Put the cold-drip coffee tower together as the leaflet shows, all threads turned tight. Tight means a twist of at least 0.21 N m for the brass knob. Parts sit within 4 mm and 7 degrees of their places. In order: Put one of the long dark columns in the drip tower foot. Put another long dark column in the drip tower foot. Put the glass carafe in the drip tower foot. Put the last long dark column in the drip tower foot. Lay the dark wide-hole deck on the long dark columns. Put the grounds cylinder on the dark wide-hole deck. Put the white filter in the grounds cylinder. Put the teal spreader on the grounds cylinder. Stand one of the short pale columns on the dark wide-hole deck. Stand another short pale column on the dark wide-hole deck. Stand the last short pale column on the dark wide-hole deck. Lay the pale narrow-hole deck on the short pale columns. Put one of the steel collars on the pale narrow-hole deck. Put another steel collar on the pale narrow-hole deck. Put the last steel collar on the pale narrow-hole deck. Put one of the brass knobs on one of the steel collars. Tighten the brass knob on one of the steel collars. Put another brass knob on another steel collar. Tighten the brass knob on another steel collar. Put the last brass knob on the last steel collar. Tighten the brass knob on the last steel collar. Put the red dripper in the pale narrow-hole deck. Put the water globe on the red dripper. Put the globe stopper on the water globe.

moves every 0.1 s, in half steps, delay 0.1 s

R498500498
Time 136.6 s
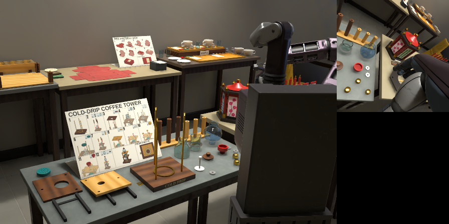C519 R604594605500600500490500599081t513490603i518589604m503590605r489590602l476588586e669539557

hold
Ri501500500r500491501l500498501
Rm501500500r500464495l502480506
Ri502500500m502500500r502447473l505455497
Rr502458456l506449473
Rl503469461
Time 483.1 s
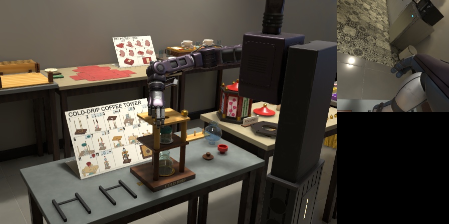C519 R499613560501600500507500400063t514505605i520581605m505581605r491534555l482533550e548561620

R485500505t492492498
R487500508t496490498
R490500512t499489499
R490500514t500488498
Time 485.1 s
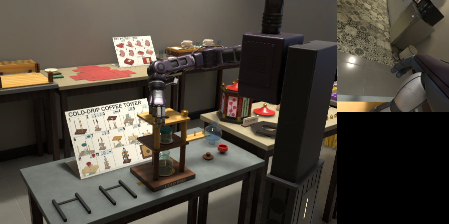C519 R501613565501600500508500400071t519498604i520581605m505581605r491534555l482533550e550562624

R499498484t492506501
R495500485t491505500
R491500485t491503500
R489500484t489504500
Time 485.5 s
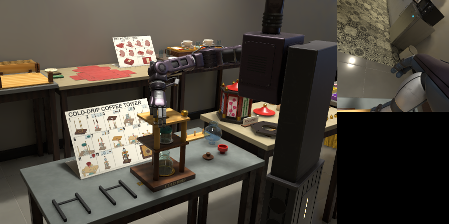C519 R501613562501600500507500400069t518499605i520581605m505581605r491534555l482533550e549562622

R485500484t488504500
R497500496500500500500t486505500
R502500498t484506500
Rt483507500
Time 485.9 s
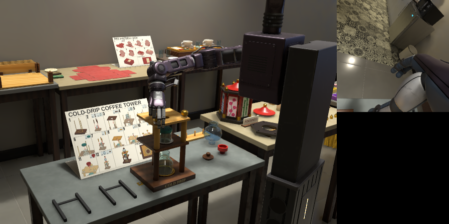C519 R501613562501600500506500400071t518498605i520581605m505581605r491534555l482533550e549562623

Rt484506499
R493500495t484506499
Rt483506499
Rt485507499i500498500m501498500
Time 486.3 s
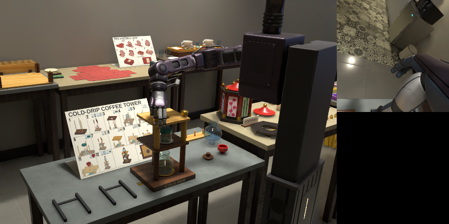C519 R502613562501600500506500400071t516498605i520581605m505581605r491534555l482533550e549562622

R496498491500496502500t494513500i500487500m501487500
R504496489t496512500
R510494490t497511500i500494500m500495500
R511496496t501502499i500497500m500497500
R503498493500498500500t501499500i500499500m500499500
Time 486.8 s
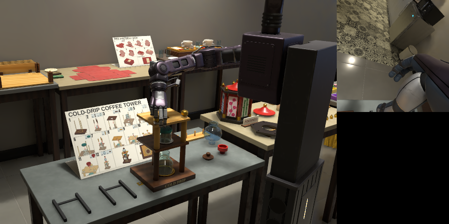C519 R503612560501600500507500400048t512510605i520570605m506570605r491534555l482533550e550562623

R485500484t501504500i500495500m500495500r500500499l501500499
R468500481t500501500i500499500m499500500r500499500l501500500
R459500487t500506500i500498500m500498500
R458500504t500499500i500501500m500501500r500500501
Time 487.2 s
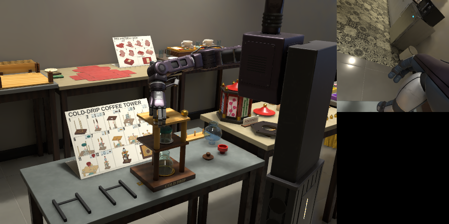C519 R499612558501600500508500400043t513511605i520567605m505568605r491534555l482533549e547562618

R461500519i500501500
R470500534
R479500542
R494500546
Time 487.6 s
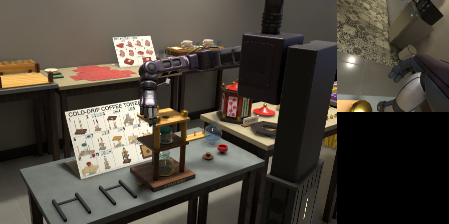C519 R491613563501600500508500400044t513511605i520567605m505568605r491534556l482533550e545562615

R508498545e514494530
R525498536e520494541
R535498526
R531502515
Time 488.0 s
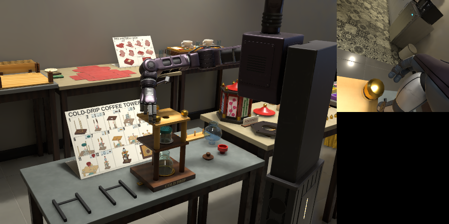C519 R493612571501600500508500400044t513511605i520568605m505568605r491534556l482533550e549561622

R518504507
R504504501
R500504498
hold
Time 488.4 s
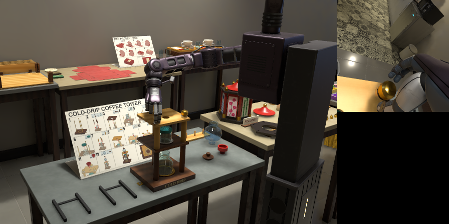C519 R497613573500600500508500400044t513511605i520568605m505568605r491534556l482533550e550562624

R502502498
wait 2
Rt500501500i500499500m500499500
R502500500t500505500i500495500m500495500
R504500501
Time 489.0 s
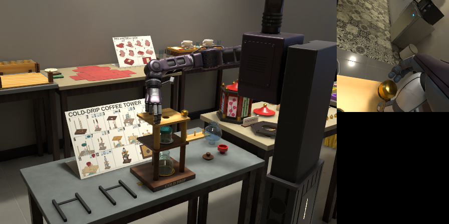C519 R496614573501600500508500400042t513512605i520566605m505566605r491534556l482533550e550562624

R504500499498500502500t500505500i500495500m500495500
Rt500504500i500495500m500495500
R502498498t500504500i500495500m500495500
Rt500504500i500495500m500495500
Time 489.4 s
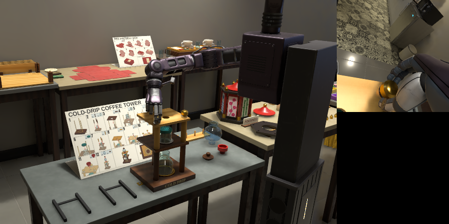C519 R497614573500600499508499400029t513518605i520559605m505560605r491534556l482533550e551563625

Rt500505500i500495500m500495500
Rt500505500i500495500m500495500
Rt500502500i500499500m500499500
Rt501512497i499495499m500495498r500500498
Rt502524492i498490496m499490495l500500498
Rt503530488i498486495m499487494r500500497
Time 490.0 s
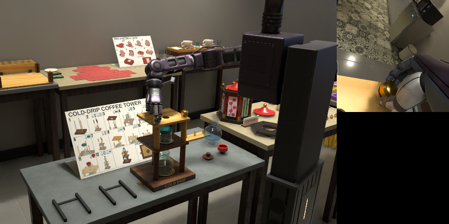C519 R497613573500600500508500400024t513520605i520556606m505556605r491534555l482533550e551563625

R502500498i498486495
Rt504529488i498484495m500486494r500500498l501500498
Rr500500498
Rt504525491i498486496m500487495r500500498l501500498
Rt504520494i499488497m499490497r500500498l500500498
Rr500500498
